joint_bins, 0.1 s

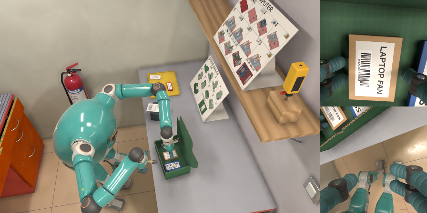R joints 95 86 -39 122 -63 88 -26, 417 -188 168, 0 35 -94, 0 -94 -35, 39, tips 0 -29 145, 12 28 146, -12 28 147. L joints 128 36 -94 87 -80 76 15, 522 -16 20, 5 3 -100, 48 -87 0, 68, tips 0 44 146, 12 -42 147, -12 -41 146. Torso joints 359. Base. Camera 708 -869 1404, -17 66 -73, 98 20 -5

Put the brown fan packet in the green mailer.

128 128 128 128 128 128 128 81 128 128 128 128 128 128 128 128 128 129 128 128 128 129 129 128 146 128 128 128 128 128 128 128 127 128 128 128 128 128
